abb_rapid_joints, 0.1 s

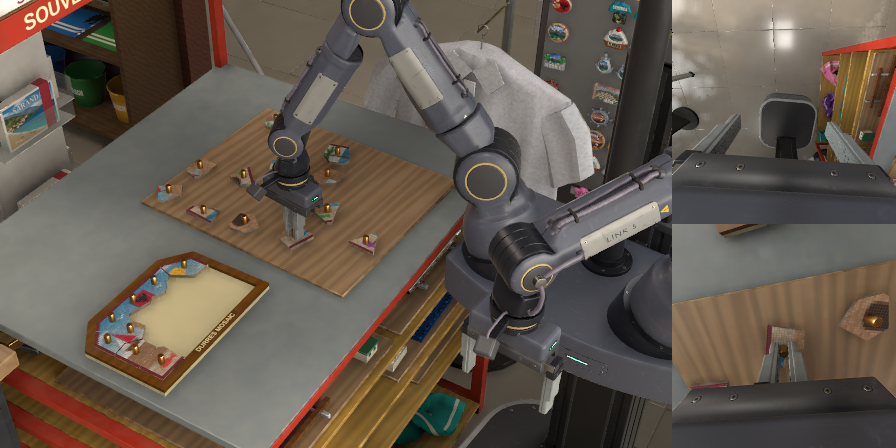R joints 60 19 -10 114 -9 29 -60, 185 -537 30, 0 -1 -100, -3 -100 1, 11. L joints -30 28 -4 92 -17 70 34, 441 66 236, 0 0 -100, 0 -100 0, 110. Torso joints 528. Base. Camera 1308 476 1281, -60 -49 -63, -62 78 -1
T_ROB_R: MoveAbsJ [60.2,18.9,-9.7,113.6,-8.9,28.9,-60.0], vmax, fine, tool0;
T_ROB_R: g_MoveTo 10.5;
T_ROB_L: MoveAbsJ [-29.9,27.8,-3.6,92.5,-17.3,69.9,34.0], vmax, fine, tool0;
T_ROB_L: g_MoveTo 110.0;
Set_torso [528.0];
Set_base [0.0,0.0,0.0];

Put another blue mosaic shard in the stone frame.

T_ROB_R: MoveAbsJ [59.8,17.6,-9.7,113.7,-9.1,30.2,-59.7], vmax, fine, tool0;
T_ROB_R: g_MoveTo 0.5;
